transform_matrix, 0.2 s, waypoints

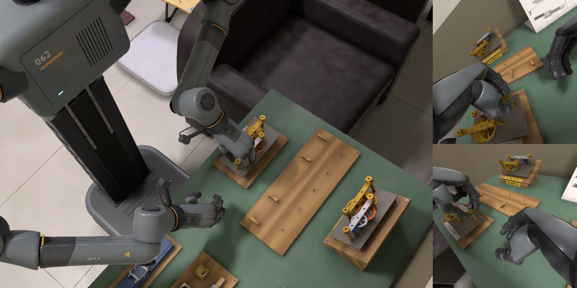R 440 20 63, -39 55 -74, 90 41 -16, 30, tips 17 23 123, 26 70 125, 6 70 125, -15 71 121. L 442 149 89, 4 1 -100, -98 -19 -4, 14, tips 17 -31 122, 25 -64 124, 6 -58 125, -13 -40 67. Base. Camera 793 -230 1158, -35 32 -88, 75 66 -7
right matrix: -0.215 0.895 -0.391 0.440 0.724 0.414 0.551 0.020 0.656 -0.165 -0.737 0.063; gripper: 0.030; thumb: 0.017 0.023 0.123; index: 0.026 0.070 0.125; middle: 0.006 0.070 0.125; ring: -0.015 0.071 0.121
left matrix: 0.189 -0.981 0.036 0.442 -0.982 -0.189 0.010 0.149 -0.003 -0.037 -0.999 0.089; gripper: 0.014; thumb: 0.017 -0.031 0.122; index: 0.025 -0.064 0.124; middle: 0.006 -0.058 0.125; ring: -0.013 -0.040 0.067
base: 0.000 0.000 0.000

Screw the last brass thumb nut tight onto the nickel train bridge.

right matrix: -0.215 0.898 -0.383 0.440 0.733 0.408 0.544 0.020 0.645 -0.164 -0.746 0.063; index: 0.026 0.069 0.125; ring: -0.015 0.070 0.121
left matrix: -0.433 -0.900 0.036 0.442 -0.901 0.433 -0.015 0.150 -0.003 -0.039 -0.999 0.089; gripper: 0.000; thumb: 0.021 -0.064 0.108; index: 0.024 -0.046 0.118; middle: 0.006 -0.041 0.115; ring: -0.013 -0.040 0.059
base: 0.000 0.000 -0.001
